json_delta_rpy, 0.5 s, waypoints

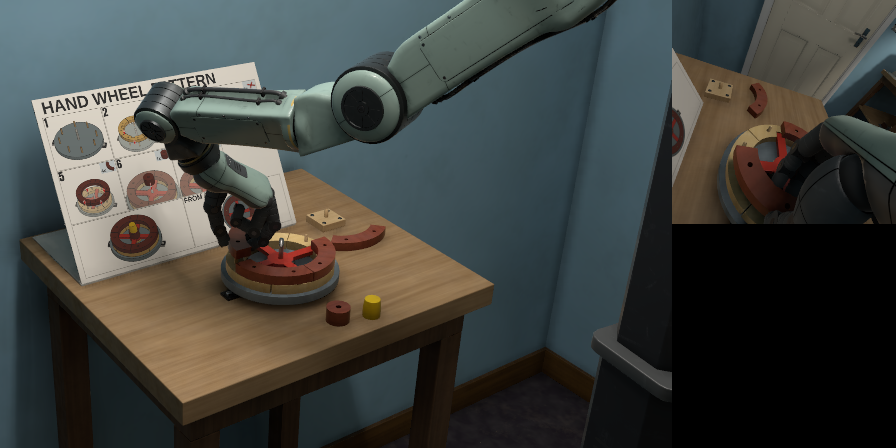R 609 215 85, 13 0 -99, -33 -94 -4, 23, tips 19 36 148, 30 79 150, 8 79 149, -13 51 67. Base. Camera -701 858 854, 75 -48 -45, -51 -86 6

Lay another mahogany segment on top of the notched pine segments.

{"arm": {"position": {"x": 1.3, "y": 1.4, "z": -2.0}, "rotation": {"roll": -0.8, "pitch": 0.6, "yaw": 0.0}, "grip": 0.08, "thumb": {"thumb_x": 3.1, "thumb_y": 29.4, "thumb_z": -10.8}, "index": {"index_x": -1.7, "index_y": -14.4, "index_z": -4.4}, "middle": {"middle_x": -1.0, "middle_y": -14.2, "middle_z": -5.4}, "ring": {"ring_x": 0.0, "ring_y": 0.0, "ring_z": -0.1}}, "base": {"forward": 0.2, "left": 0.0, "turn_left": 0.0}}
